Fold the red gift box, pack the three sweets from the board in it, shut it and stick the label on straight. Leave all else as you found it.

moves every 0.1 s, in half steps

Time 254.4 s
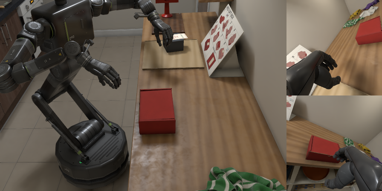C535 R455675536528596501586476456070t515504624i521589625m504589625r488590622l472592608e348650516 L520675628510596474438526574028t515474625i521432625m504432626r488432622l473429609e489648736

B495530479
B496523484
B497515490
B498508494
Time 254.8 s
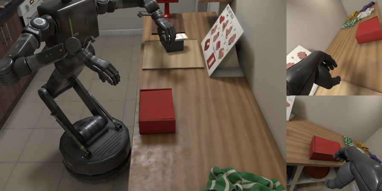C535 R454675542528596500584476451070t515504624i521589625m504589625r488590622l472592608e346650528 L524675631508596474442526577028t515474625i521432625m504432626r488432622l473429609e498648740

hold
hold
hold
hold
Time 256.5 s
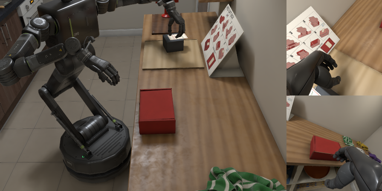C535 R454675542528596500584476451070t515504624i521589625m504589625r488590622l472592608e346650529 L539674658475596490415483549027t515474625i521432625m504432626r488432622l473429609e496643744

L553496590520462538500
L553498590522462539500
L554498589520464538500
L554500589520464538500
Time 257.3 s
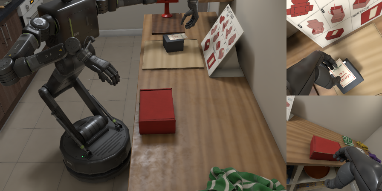C535 R454675542528596500584476451070t515504624i521589625m504589625r488590622l472592608e346650529 L559676695432572487428431494027t515474625i521432625m504432626r488432622l473429609e503640732

L525584541512484516500
L512568520
L503528506
L498502499
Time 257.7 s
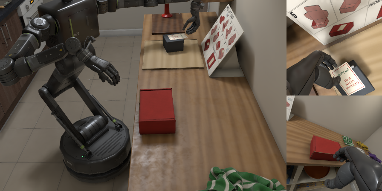C535 R454675542528596500584476451070t515504624i521589625m504589625r488590622l472592608e346650529 L561687698429569487432428488027t515474625i521432625m504432626r488432622l473429609e505644727

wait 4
L498496499
hold
hold
hold
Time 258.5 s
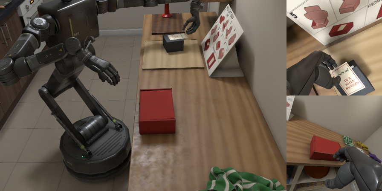C535 R454675542528596500584476451070t515504624i521589625m504589625r488590622l472592608e346650529 L561687698429570487432428488027t515474625i521432625m504432626r488432622l473429609e505644727

L495510497
L493522496
L489526496
L484522496
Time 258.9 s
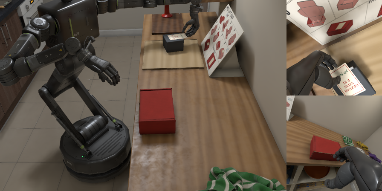C535 R454675542528596500584476451070t515504624i521589625m504589625r488590622l472592608e346650529 L560692697429570487432428488027t515474625i521432625m504432626r488432622l473429609e504645728

L475514496500500500500
L469506494
L477498497
hold
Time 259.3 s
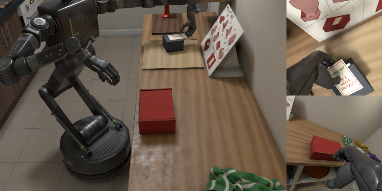C535 R454675542528596500584476451070t515504624i521589625m504589625r488590622l472592608e346650529 L555693697429570487431428488027t515474625i521432625m504432626r488432622l473429609e502646733

hold
hold
Rt500505500i500494500m500494500r500495500l500493501 L503496499t500494500i500504500m500506500r500505500l500505500
Rt500511500i500489500m500489500r500489500l500487501 L504494500
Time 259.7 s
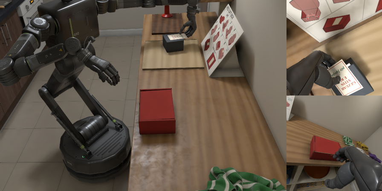C535 R454675542528596500584476451068t515505624i521588625m504588625r488589622l472590609e346650529 L556693697429569487432428488026t515473625i521432625m504433626r488432622l473430609e502646733

Rt500512500i500488500m500488500r500488500l500487500 L506492501i500504500m500506500r500505500l500505500
Rt500511500i500488500m500488500r500488500l500489500 L506490501t500495500i500504500m500506500r500505500l500505500
Rt500510500i500488500m500488500r500488500l500489500 L506490501t500495500i500504500m500506500r500505500l500505500
Rt500509500i500488500m500488500r500488500l500488500 L504492500t500495500i500504500m500506500r500505500l500505500
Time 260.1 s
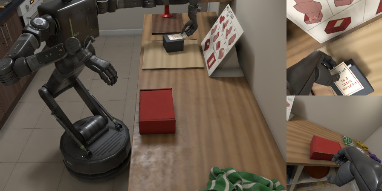C535 R454675542528596500584476451036t515520625i521570625m504571625r488572622l472572609e346650529 L558692697429569487432428488010t515465625i521438625m504442626r488440622l473438609e503646731

Rt500510500m500489500r500489500l500495500 L502494501t500495499i500505500m500506499r500505500l500505500
Rt500510500i500494500m500495500r500495500l500495500 Lt500495499i500504500m500506499r500505500l500505500
Rt500501500i500498500m500499500r500496500 Lt500495500i500505500m500505500r500505500l500505500
Rt500505498i500495499m500498499 Li500505500r500505500l500505500
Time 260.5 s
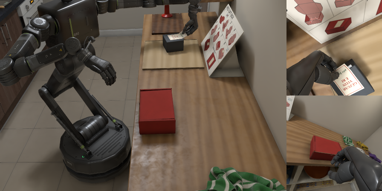C535 R454675542528596500584476451021t515528625i521563625m504564625r488564622l472565609e346650529 L558691697429569487432428488000t515461625i521444625m504447626r488446622l473444609e503646731

Rt500503500i500499500m500498500 L498490499t500502500i500505500m500499500l500504500
Rt500505499i500498500m500499500 L500484500i500505500
Rt500507499i500497499m500499500 L502478501t500494498i500501499m500503498r500504500l500505500
Rt500499500i501500500 L503476499t501489497i499502498m500505499r500501500l500501500
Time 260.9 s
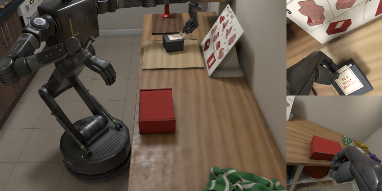C535 R454675542528596500584476451012t515534623i521560625m504562625r488563622l472565609e346650529 L558689697429569487432428488000t515460624i521447625m504448625r488450622l473448609e504645730

Rt500499501i500501500 L504468500r500503500l500503500
L504460500i500503499
L506454501i500504499m500504498
Ri500501500 L505450498t500492498
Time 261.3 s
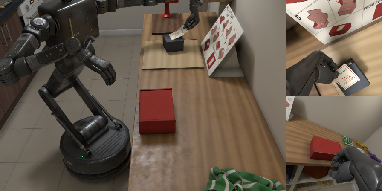C535 R454675542528596500584476451015t515532625i521561625m504562625r488563622l472565609e346650529 L560682697429569487432428488000t516459624i521446625m504449626r488452622l473450609e505642728

R501498498500496500500 L504432497500504500500
R505498498500490500500 L496412491500508500500
R508500498502488501500 L480418466500528496500t500492497e504466489
R508500498502488501500 L466440441499548493500t500491497i500505498m501504498e501470494
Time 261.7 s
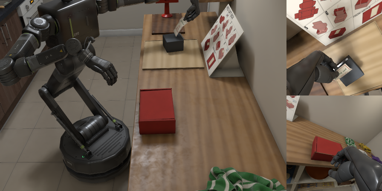C535 R456676542527596502587477456015t515532625i521562625m504562625r488563622l472565609e346650529 L558666693430571496429429497000t515458624i521446625m503449626r488452622l473450609e506637725

R508500498502488501500 L459468425498562492500t500490496i500506497e499474497
R509498496500488500500 L457484424498564492500m501505497e501486494
R508500498502488501500 L457494424498564492500e504490489
R508500498503486499500 L455496423495566493500i499505498e507490483
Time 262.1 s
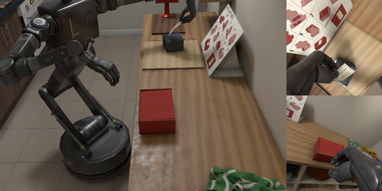C535 R457676542526596505590478463015t515532625i521562625m504562625r488563622l472565609e347650528 L551664681437575522430433525000t516458624i522446625m504449625r488452622l473450609e507633723

R508498498503486499500 L455496423495566493500e506494481
R506500497500488500500 L454496425495564493500e508496477
R507498499500488500500 L453496427494564494500
R509498500500488500500 L453496427491564495500
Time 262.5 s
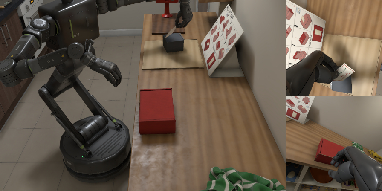C535 R460676541525596508594478472015t515532625i521562625m504562625r488563622l472565609e349651528 L542663665460579547450438560000t515458624i521446625m504449625r488452622l473450609e508632719

R510496499502488501500 L454496430491564495500
R507500499502488501500 L454498430493564496500
R507500499502488501500 L454496430493564496500
R507500499500488500500e509494500 L452496429495564497500
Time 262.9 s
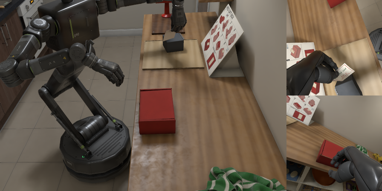C535 R462676541523597512596479480015t515532625i521562625m504562625r488563622l472565609e351651528 L535663650486582555480443580000t515458624i521446625m504449625r488452622l473450609e510632712

R509498500500488500500 L451498430496566498500
R509498500502488501500 L451498430498566499500
R510502499502488501500 L452500433500564500500e504490447
R510498499502488501500 L455496432501564498500e501478444
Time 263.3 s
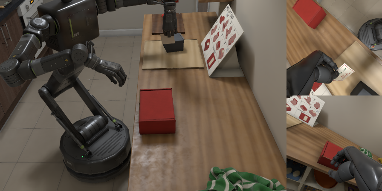C535 R464677541522597514597480488015t515532625i521562625m504562625r488563622l472565609e353651528 L526663636513582555518443580000t515458624i521446625m504449625r488452622l473450609e511631701

R508498498500488500500 L455496432504564497500e498482440
R507498499500488500500 L454496434504564497500e497488435
R509500500502488501500 L451500435505566496500e494486431
R511498501502488501500 L455498437506564494500e490472435
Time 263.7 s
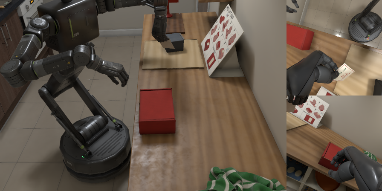C535 R466677541520597517598481496015t515532625i521562625m504562625r488563622l472565609e356651527 L518663622539580546549440563000t515458624i521446625m504449625r488452622l473450609e510628688

R509498500502488501500 L455500437507564490500e487476436
R509498500500486500500 L455498437507564488500e484482432
R509500500500488500500 L456500439505564487500e484494437
R511498501500488500500 L457498440506562485500e481488442
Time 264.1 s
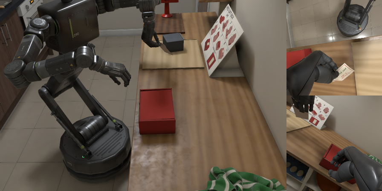C535 R468677540518597519598481505015t515532625i521562625m504562625r488563622l472565609e359652527 L510663608562573527566432533000t515458624i521446625m504449625r488452622l473450609e507624675

R510500503502488501500 L459500441506562485500
R510500503502488501500 L459500441504562484500
R511498501502488501500 L459500441501564482500
R511498501502488501500 L460500444498562483500t499490497i500504499m500506497
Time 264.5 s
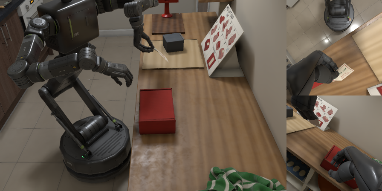C535 R470677540515596522597481513015t515532625i521562625m504562625r488563622l472565609e363653528 L502663594576564498564424501000t515458624i521446625m504449625r488452622l473450609e504622665

R511498501500488500500 L460498444498564483500
R511498501499488502500 L463498443495562484500
R511498501499488502500 L463500443493564483500
R511498501502488501500 L464500444492564485500e491496484
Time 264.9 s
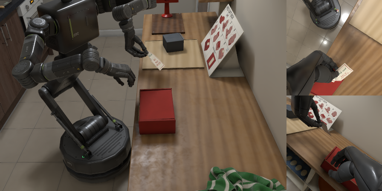C535 R472678540513596523596482520015t515532625i521562625m504562625r488563622l472565609e368654528 L496663582576556466552417480000t515458624i521445625m503449625r488452622l473450609e501622659

R511498501502488501500 L464500444492564485500
R509498500500488500500 L468498446492558485500
R505498503500492500500 L480500466496538491500
hold
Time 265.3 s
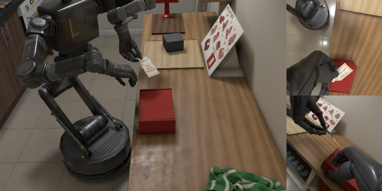C535 R473678539511596525594482528015t515532625i521562625m504562625r488563622l472565609e372654528 L489663570562547437533412466000t515458624i521445625m503449625r488452622l473450609e499622657

hold
hold
hold
hold
L501498507
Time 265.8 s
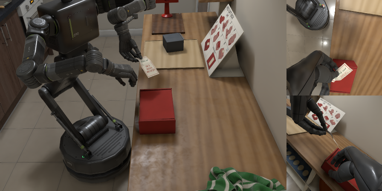C535 R473678540511596525594482528015t515532625i521562625m504562625r488563622l472565609e372654528 L489663570561547437533412466000t515458624i521445625m503449625r488452622l473450609e500622657

hold
hold
hold
hold
Lt498490496m501506496 B500497502
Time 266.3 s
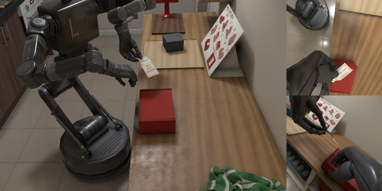C535 R473678540511596525594482528015t515532625i521562625m504562625r488563622l472565609e372654528 L489663570561547437533412466000t515458624i521445625m503449625r488452622l473450609e500622657

B501493505
B502486510
R498498499 L498498499501500498500 B502480515
B503473519
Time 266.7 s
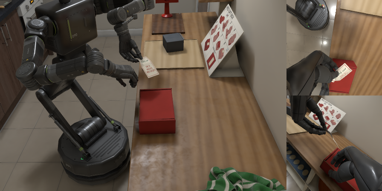C535 R474678537510596525594483531015t515532625i521562625m504562625r488563622l472565609e373654524 L489663569564547439534412467000t515458624i521445625m503449625r488452622l473450609e497622656

B504468523
B505463527
B506458531
B507453535
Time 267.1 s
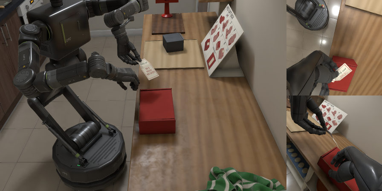C535 R476678530508596526591483538015t515532625i521562625m504562625r488563622l472565609e375654510 L488663563568547444536412470000t515458624i521445625m503449625r488452622l473450609e490622650

B507449537
B507445540
B508441543
B509439546
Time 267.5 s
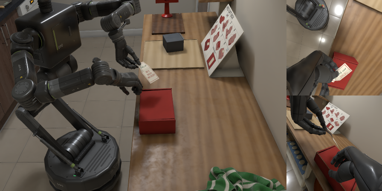C535 R479678520505596527586482549015t515532625i521562625m504562625r488563622l472565609e381654489 L487663554575547453540412475000t515458624i521445625m503449625r488452622l473450609e479622642

B510436547
B510435548
B511433549
B511432550
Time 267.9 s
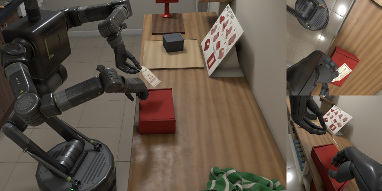C535 R483678511501596527579482559015t515532625i521562625m504562625r488563622l472565609e392654465 L488663545580547462542412480000t515458624i521445625m503449625r488452622l473450609e468622630

B510432549
B510432549
B510434548
B510436547
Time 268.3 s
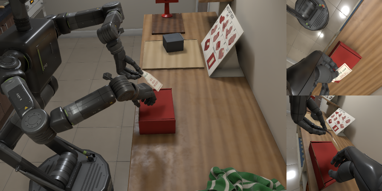C535 R490678500498596527570482569015t515532625i521562625m504562625r488563622l472565609e406654442 L489663534584547474545412486000t515458624i521445625m503449625r488452622l473450609e458622616

B509438546
B509441544
B508443542
B507447539
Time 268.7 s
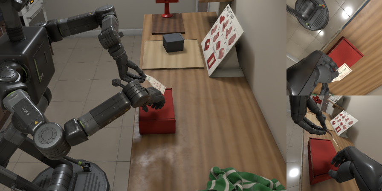C535 R498678491494596526560482578015t515532625i521562625m504562625r488563622l472565609e422654424 L493663525587547486547412492000t515458624i521445625m503449625r488452622l473450609e451622603

B507451536
B506456532
B505461529
B504466525
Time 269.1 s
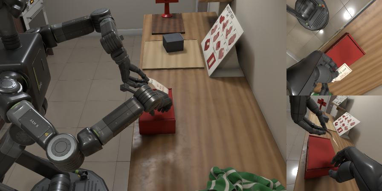C535 R504678485491596526552482583015t515532625i521562625m504562625r488563622l472565609e434654411 L496663519588547494547412496000t515458624i521445625m503449625r488452622l473450609e446622592

B504472521
B503477516
B502483512
B501489508
